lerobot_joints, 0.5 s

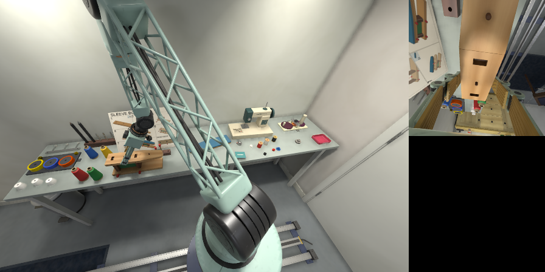R joints 11 45 127 -68 -32 12, 755 23 136, 40 42 -81, -73 68 -1, 85. Torso joints 218. Base. Camera 30 145 850, 44 -56 -70, -79 -61 0
{"j1.pos": 11.4, "j2.pos": 45.3, "j3.pos": 126.9, "j4.pos": -68.3, "j5.pos": -31.9, "j6.pos": 11.8, "grip.pos": 48, "t1.pos": 218.0, "forward.pos": 0.0, "left.pos": 0.0, "turn_left.pos": 0.0}

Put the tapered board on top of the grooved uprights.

{"j1.pos": 10.8, "j2.pos": 45.1, "j3.pos": 127.0, "j4.pos": -68.3, "j5.pos": -30.9, "j6.pos": 12.4, "grip.pos": 42, "t1.pos": 217.9, "forward.pos": 0.0, "left.pos": -0.1, "turn_left.pos": 0.0}
